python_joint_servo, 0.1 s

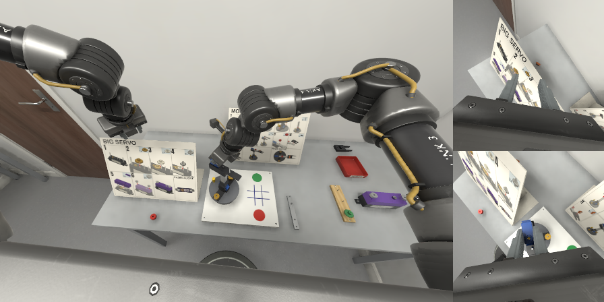R joints 98 5 -99 110 -60 -15 -48, 467 76 268, 22 40 -89, 88 -48 0, 19. L joints 132 36 -134 130 -76 -8 39, 492 378 356, 36 36 -86, 71 -71 0, 41. Torso joints 835. Base. Head 5 50. Camera 127 7 726, 64 6 -77, 9 -100 0
right.servo_j([1.702, 0.093, -1.726, 1.922, -1.039, -0.254, -0.845])
right.gripper.move(0.019)
left.servo_j([2.310, 0.633, -2.337, 2.267, -1.332, -0.137, 0.674])
left.gripper.move(0.041)
torso.move(0.835)
base.move(0.000, 0.000, 0.000)
head.move(0.089, 0.873)

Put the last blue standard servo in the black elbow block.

right.servo_j([1.692, 0.093, -1.732, 1.922, -1.034, -0.265, -0.851])
right.gripper.move(0.001)
left.servo_j([2.310, 0.632, -2.336, 2.267, -1.332, -0.136, 0.675])
